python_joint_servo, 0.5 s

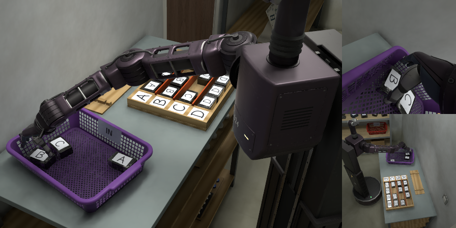R joints 69 37 -92 50 46 -52 74, 642 -354 68, 0 -4 -100, 77 -64 2, 81, tips 13 -16 101, 18 91 103, 3 95 102, -11 95 99, -24 93 82. Torso joints 767. Base. Camera 463 648 924, -20 -77 -61, -97 25 1
arm.servo_j([1.209, 0.642, -1.602, 0.870, 0.796, -0.915, 1.299])
arm.gripper.move(0.081)
arm.move_thumb(0.013, -0.016, 0.101)
arm.move_index(0.018, 0.091, 0.103)
arm.move_middle(0.003, 0.095, 0.102)
arm.move_ring(-0.011, 0.095, 0.099)
arm.move_little(-0.024, 0.093, 0.082)
torso.move(0.767)
base.move(0.000, 0.000, 0.000)

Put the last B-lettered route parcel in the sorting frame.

arm.servo_j([1.143, 0.567, -1.587, 0.704, 0.809, -0.816, 1.246])
arm.move_thumb(0.012, -0.015, 0.100)
arm.move_index(0.018, 0.094, 0.101)
arm.move_middle(0.004, 0.096, 0.102)
arm.move_ring(-0.010, 0.094, 0.099)
